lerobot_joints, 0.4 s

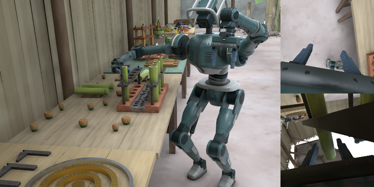R joints 68 71 -75 90 -3 42 -98, 556 -260 961, 50 87 -2, -87 50 -1, 50. L joints 124 38 -109 47 -73 99 10, 585 379 1075, 18 -2 -98, 3 -100 2, 77. Torso joints 262. Base. Camera 1745 952 1350, -70 -65 -30, -67 74 -5
{"right_j1.pos": 67.8, "right_j2.pos": 71.0, "right_j3.pos": -74.5, "right_j4.pos": 90.0, "right_j5.pos": -2.8, "right_j6.pos": 41.7, "right_j7.pos": -97.6, "right_grip.pos": 46, "left_j1.pos": 123.7, "left_j2.pos": 37.6, "left_j3.pos": -109.3, "left_j4.pos": 47.3, "left_j5.pos": -72.5, "left_j6.pos": 99.2, "left_j7.pos": 9.7, "left_grip.pos": 70, "t1.pos": 262.1, "forward.pos": 0.0, "left.pos": 0.0, "turn_left.pos": 0.0}

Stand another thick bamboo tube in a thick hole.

{"right_j1.pos": 74.1, "right_j2.pos": 79.9, "right_j3.pos": -77.1, "right_j4.pos": 91.9, "right_j5.pos": -15.0, "right_j6.pos": 45.6, "right_j7.pos": -81.5, "right_grip.pos": 51, "left_j1.pos": 123.7, "left_j2.pos": 37.6, "left_j3.pos": -109.3, "left_j4.pos": 47.3, "left_j5.pos": -72.5, "left_j6.pos": 99.1, "left_j7.pos": 9.7, "left_grip.pos": 70, "t1.pos": 262.1, "forward.pos": 0.0, "left.pos": -0.1, "turn_left.pos": 0.0}
